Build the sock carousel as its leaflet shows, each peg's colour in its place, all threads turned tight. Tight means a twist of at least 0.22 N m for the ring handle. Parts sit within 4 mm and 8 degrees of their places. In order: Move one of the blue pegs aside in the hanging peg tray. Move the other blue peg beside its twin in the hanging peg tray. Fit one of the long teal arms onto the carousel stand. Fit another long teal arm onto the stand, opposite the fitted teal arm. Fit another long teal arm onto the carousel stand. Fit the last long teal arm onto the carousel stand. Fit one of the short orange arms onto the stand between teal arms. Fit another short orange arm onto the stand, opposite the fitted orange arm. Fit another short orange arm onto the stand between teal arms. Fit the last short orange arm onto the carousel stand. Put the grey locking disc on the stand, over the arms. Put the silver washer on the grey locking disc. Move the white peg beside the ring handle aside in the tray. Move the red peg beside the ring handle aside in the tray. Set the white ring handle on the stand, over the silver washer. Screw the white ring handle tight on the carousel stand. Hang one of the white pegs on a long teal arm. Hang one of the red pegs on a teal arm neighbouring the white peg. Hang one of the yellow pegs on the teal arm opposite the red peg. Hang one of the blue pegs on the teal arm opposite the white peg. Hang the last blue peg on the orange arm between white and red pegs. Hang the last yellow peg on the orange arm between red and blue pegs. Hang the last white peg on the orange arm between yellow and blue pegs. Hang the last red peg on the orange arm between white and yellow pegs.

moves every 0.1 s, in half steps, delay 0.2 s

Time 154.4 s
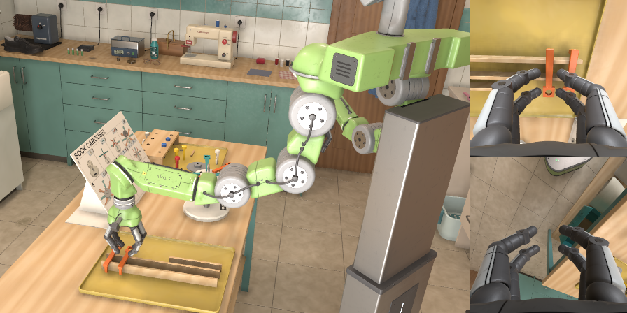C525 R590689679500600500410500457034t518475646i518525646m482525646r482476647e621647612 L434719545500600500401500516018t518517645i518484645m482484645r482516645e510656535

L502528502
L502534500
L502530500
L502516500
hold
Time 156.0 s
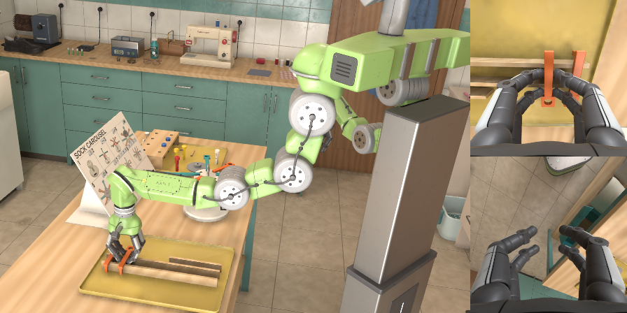C525 R590689679500600500410500457034t518475646i518525646m482525646r482476647e621647612 L433727546500600499401500516012t518513647i518486647m482486647r482514647e510658535

L502496500t500473483i500539474m500538475r500462474
L502474498t500471482i500540473m500539473r500460472
L502452498t500471482i500541471m500541471r500459471
L502442500t500471482i500542470
L502446500m500541471
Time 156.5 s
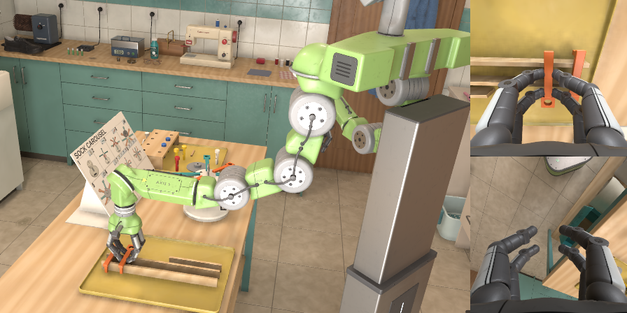C525 R590689679500600500410500457034t518475646i518525646m482525646r482476647e621647612 L434724545500600499401500516007t518511646i518488646m482488646r482511645e511657535

L502464500
hold
hold
hold
L508492514500494500500
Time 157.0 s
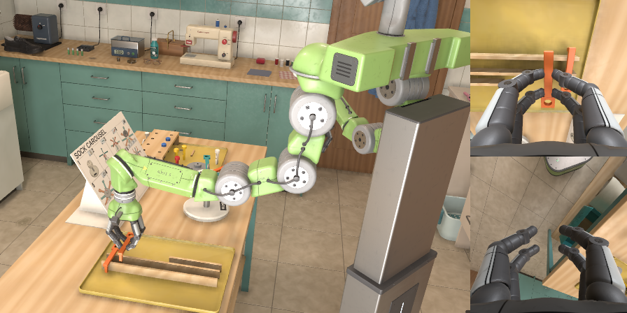C525 R590689679500600500410500457034t518475646i518525646m482525646r482476647e621647612 L434715546500600499401500516007t518511645i518488646m482488646r482511645e510655535

L518484530500490500500
L530474554500482500500
L542466576500476498500
L548460590500470498500
L552458596500468498500
